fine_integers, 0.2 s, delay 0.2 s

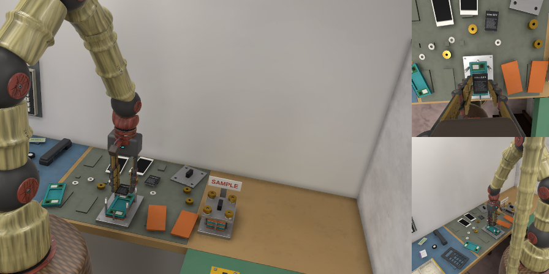R 446 34 94, 1 -1 -100, 35 -94 1, 39. Base. Camera -430 -691 883, 78 41 -47, 52 -85 12
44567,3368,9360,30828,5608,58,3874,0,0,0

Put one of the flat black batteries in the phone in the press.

43821,3554,6796,30862,5711,-48,3599,1,0,1
